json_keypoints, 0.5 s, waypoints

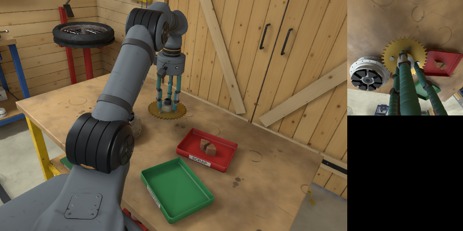R 604 296 975, -1 0 -100, 89 -45 0, 51. Camera -22 -221 1443, 67 51 -54, 65 -76 8
{"arm": {"points": [604.6, 296.5, 1095.1, 572.1, 312.2, 975.3, 635.6, 280.3, 975.0]}}

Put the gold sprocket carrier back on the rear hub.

{"arm": {"points": [531.4, 347.4, 1146.9, 504.2, 361.6, 1026.9, 559.3, 333.9, 1027.0]}}
